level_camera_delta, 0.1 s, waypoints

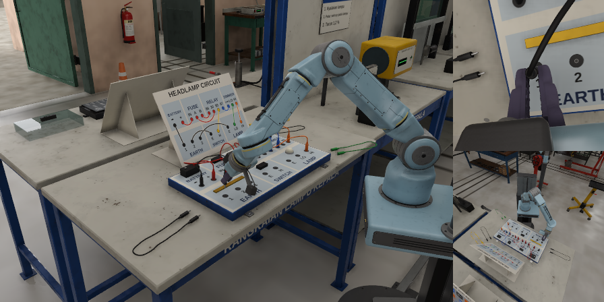R -1 601 1047, -42 83 38, 70 2 72, 10. Base. Camera 666, 0 43 90, 100 0 0

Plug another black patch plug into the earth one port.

R501512500500500500490 B500500500
